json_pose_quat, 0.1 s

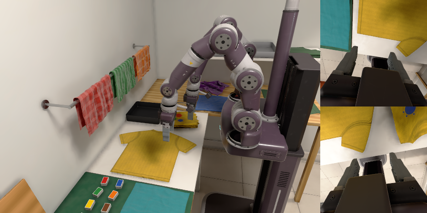R 310 -85 930, 3 -1 -100, 0 -100 1, 72. L 372 190 981, 5 0 -100, 0 -100 0, 72. Base. Camera 156 988 1565, 26 -84 -48, -96 -27 -5
{"right": {"position": [0.310, -0.085, 0.930], "rotation": [0.003, 1.000, -0.001, 0.013], "gripper": 0.072}, "left": {"position": [0.372, 0.190, 0.981], "rotation": [0.000, 1.000, -0.001, 0.023], "gripper": 0.072}, "base": [0.000, 0.000, 0.000]}

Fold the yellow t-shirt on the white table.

{"right": {"position": [0.303, -0.066, 0.906], "rotation": [0.000, 1.000, -0.001, 0.022], "gripper": 0.066}, "left": {"position": [0.369, 0.201, 0.945], "rotation": [0.002, 0.999, 0.000, 0.036], "gripper": 0.066}}
